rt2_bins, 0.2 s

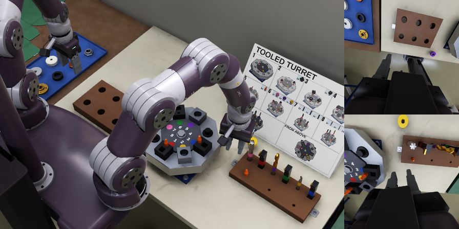R 454 -260 159, -1 1 -100, 28 -96 -2, 28. L 329 328 258, 0 -1 -100, 0 -100 1, 55. Base. Camera -292 -690 1362, 47 43 -77, 64 -77 -4

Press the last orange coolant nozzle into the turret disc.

0 134 104 96 129 128 143 179 128 128 128 128 128 128 106 128 128 128
